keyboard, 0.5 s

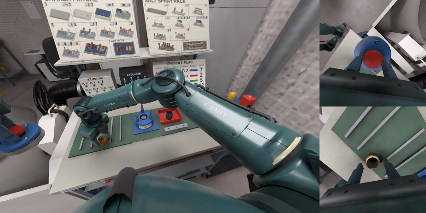R -281 457 283, -12 99 3, 26 0 97, 58. L -492 305 207, -2 100 0, -71 -1 71, 50. Base. Head -15 42. Camera 521, 0 67 74, 100 0 0

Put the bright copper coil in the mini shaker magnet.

R> f14 L> x10
